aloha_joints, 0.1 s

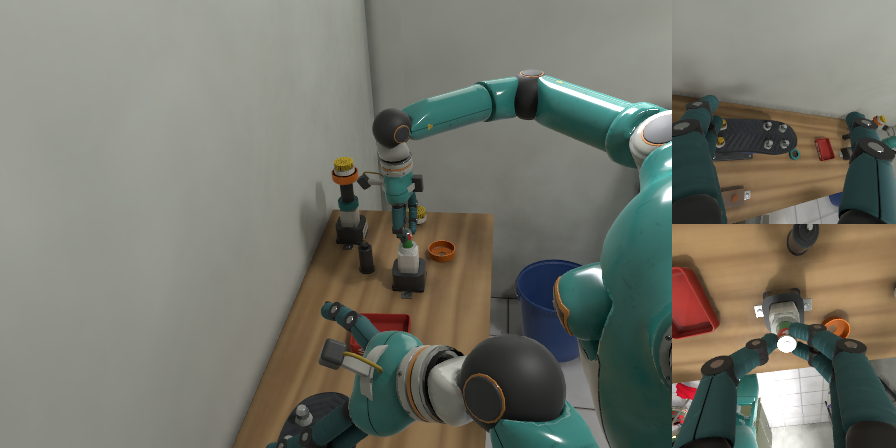R joints 82 67 -59 97 -91 96 -45, 495 -273 934, -4 -4 -100, 5 -100 4, 11, tips 0 -14 145, 12 13 146, -12 15 147. L joints 5 80 53 134 87 -72 145, 416 348 1189, 83 -27 -48, -3 -90 43, 126, tips 0 75 145, 12 -74 147, -12 -74 147. Torso joints 456. Base. Camera 198 722 1650, 34 -76 -55, -93 -34 -11
[0.084, 1.391, 0.928, 2.344, 1.520, -1.258, 2.531, 1.00, 0.000, 0.075, 0.145, 0.012, -0.074, 0.147, -0.012, -0.074, 0.147, 1.431, 1.177, -1.034, 1.698, -1.589, 1.670, -0.788, 0.08, 0.000, -0.014, 0.145, 0.012, 0.013, 0.146, -0.012, 0.015, 0.147, 0.456, 0.000, 0.000, 0.000]

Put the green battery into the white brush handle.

[0.084, 1.391, 0.928, 2.344, 1.520, -1.258, 2.531, 1.00, 0.000, 0.075, 0.145, 0.012, -0.074, 0.147, -0.012, -0.074, 0.147, 1.423, 1.174, -1.037, 1.699, -1.597, 1.660, -0.788, 0.00, 0.000, -0.002, 0.140, 0.012, 0.004, 0.143, -0.012, 0.003, 0.142, 0.456, 0.000, 0.000, 0.000]
